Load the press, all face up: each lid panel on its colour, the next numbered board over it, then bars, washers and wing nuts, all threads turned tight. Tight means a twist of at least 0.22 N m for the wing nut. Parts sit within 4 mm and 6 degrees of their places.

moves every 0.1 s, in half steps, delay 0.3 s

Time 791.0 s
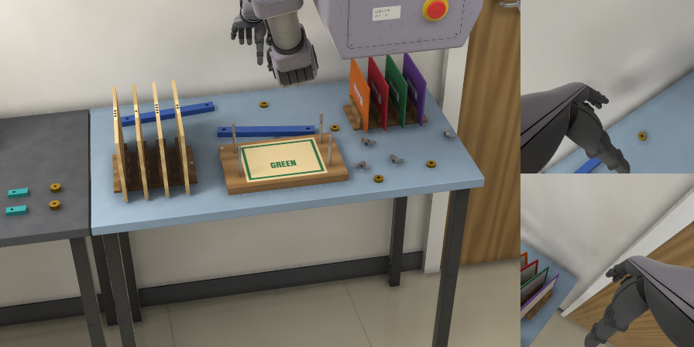C535 R631718751500600500484500599096t515488623i526605624m505606625r484606622l460602603e656713662 L490766761500600500517500401096t515512623i526395624m505394625r484394622l460398603e513719659

hold
L490498492
L478496479503502499500
L458492459504504500500
L440488437507506503500
L430478425512506507500
L429468416515506512500
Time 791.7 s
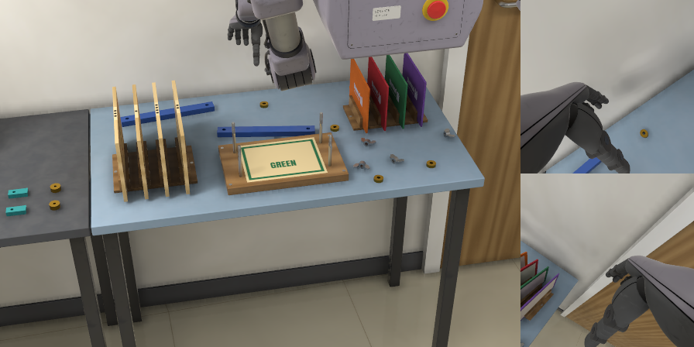C535 R631718752500600500483500599096t515488623i526605624m505606625r484606622l460602603e656713662 L488765759500600501516501401096t515512623i526395624m505394625r484394622l460398603e512720656

L438460415518504515500
L444454411519504518500
L451450409518506520500
L454446412518508520500
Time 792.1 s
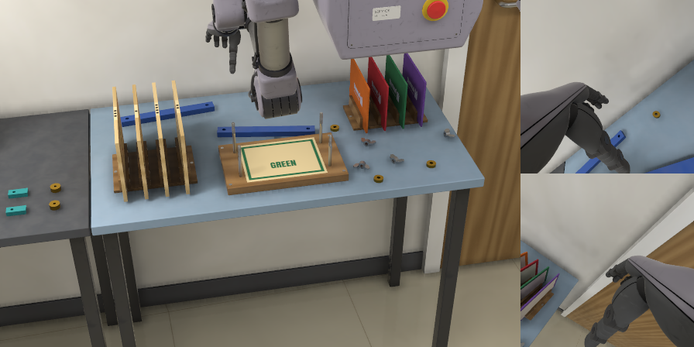C535 R631718751500600500483500599096t515488623i526605624m505606625r484606622l460602603e656713662 L472759741494599512511512401096t515512623i526395624m505394625r484394622l460398603e504728640

L457446416518508520500
L461446415516508519500
L471454429511506515500
L480466450508504512500
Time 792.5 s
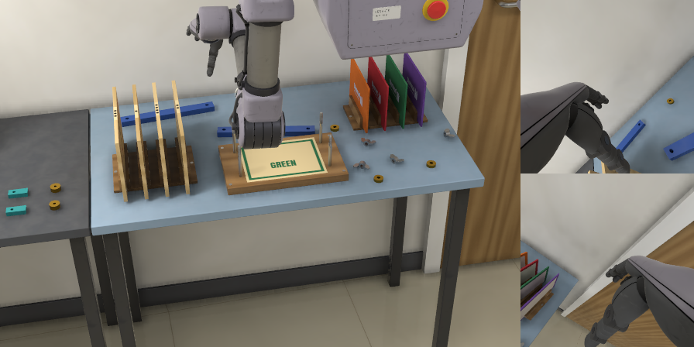C535 R631718751500600500483500599096t515488623i526605624m505606625r484606622l460602603e656713662 L461747722480594527503528404096t515512623i526395624m505394625r484394622l460398603e494731615

L488480474505504508500
hold
L498498499
hold
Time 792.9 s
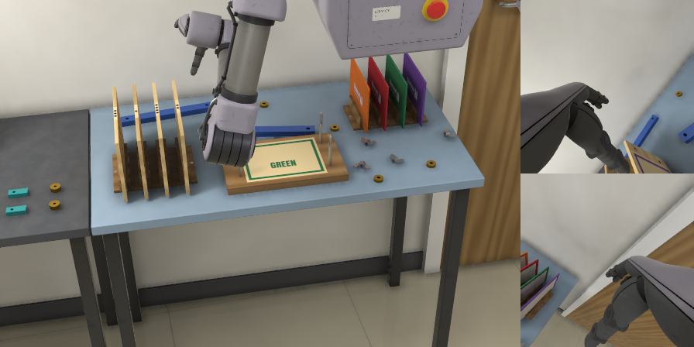C535 R631718751500600500483500599096t515488623i526605624m505606625r484606622l460602603e656713662 L455738708471589536495536407096t515512623i526395624m505394625r484394622l460398603e480725593

hold
B499501503
B497504512
B493508525
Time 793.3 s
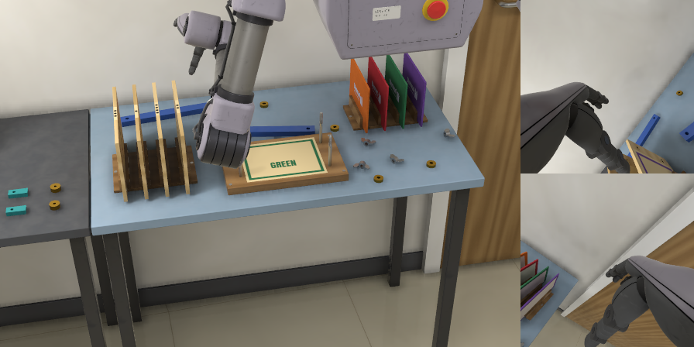C535 R631718751500600500484500599096t515488623i526605624m505606625r484606622l460602603e656713662 L455737708471589536494536407096t515512623i526395624m505394625r484394622l460398603e477724591

B490512538
B487516548
B484519557
B481521564
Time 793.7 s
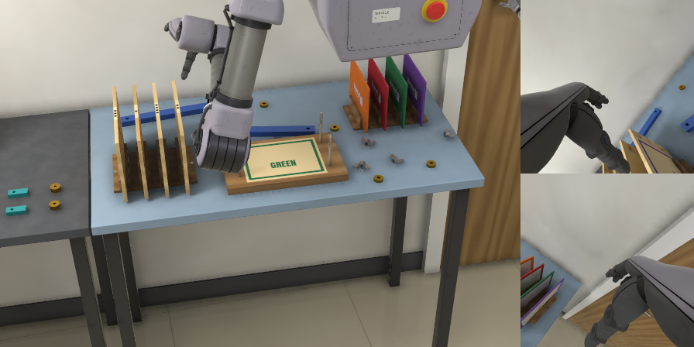C535 R622718753500600500478500598096t515488623i526605624m505606625r484606622l460602603e653713664 L448737700469589535499536407096t515512623i526395624m505394625r484394622l460398603e477724586

L501502498 B480522570
B479523574
B478523576
B478523575
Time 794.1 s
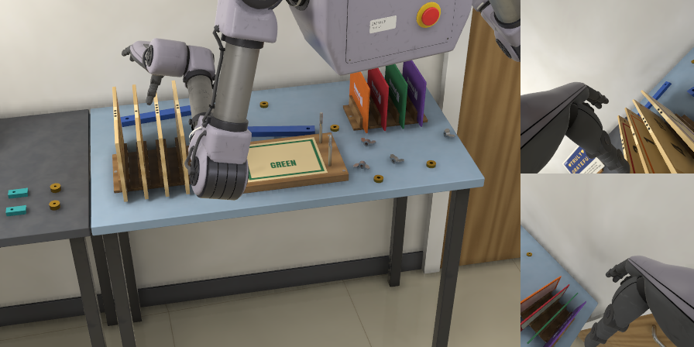C535 R589718753500600500461500592096t515488623i526605624m505606625r484606622l460602603e637713671 L428737670464589529516536408096t515512623i526395624m505394625r484394622l460398603e476724565

B480522571
B481522568
B483520562
B485517554
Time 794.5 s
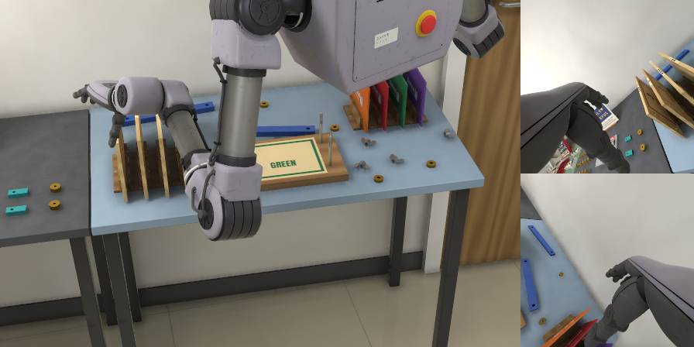C535 R554718747500600500443500582096t515488623i526605624m505606625r484606622l460602603e614713676 L412737633459589521534536413096t515512623i526395624m505394625r484394622l460398603e482724537

B488513543
B491510531
B495506519
B498502508
